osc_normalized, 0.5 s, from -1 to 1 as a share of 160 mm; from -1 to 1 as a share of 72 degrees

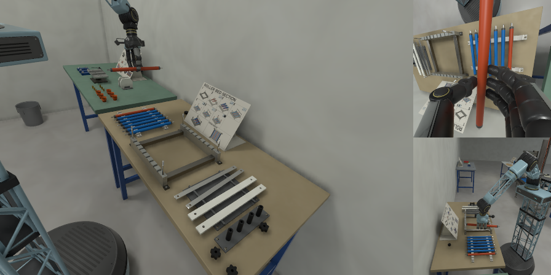R 753 69 1192, -19 -30 -93, 51 78 -36, 15, tips 0 -21 176, 30 18 178, 0 18 178, -30 18 178. Base. Camera -203 -804 1519, 79 31 -53, 42 -90 10

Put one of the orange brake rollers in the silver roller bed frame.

[0.001, 0.007, 0.000, 0.000, 0.000, 0.000, 1.00, 0.000, 0.000, 0.000, 0.000, 0.000, 0.000, 0.000, 0.000, 0.000, 0.000, 0.000, 0.000, -0.201, 0.008, -0.063]
